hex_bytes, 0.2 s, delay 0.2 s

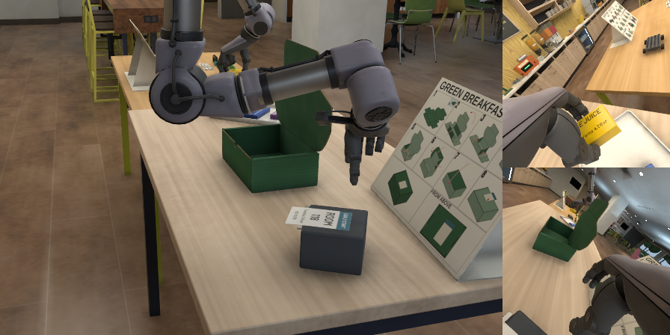R 202 402 1075, 2 98 17, 12 -18 98, 62, tips 15 8 125, 24 85 126, 5 85 126, -11 40 66, -27 37 59. L -51 412 1974, 0 100 1, 92 0 -40, 42, tips 15 -17 124, 23 -75 125, 5 -74 125, -12 -42 56, -28 -40 51. Base. Camera 1345, 0 35 94, 100 -1 0

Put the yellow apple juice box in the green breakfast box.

80080080080080080059A800800800800800800800800800800800800800800800800800800800800800B6A800800800800800800800800800800800800800800800800800800
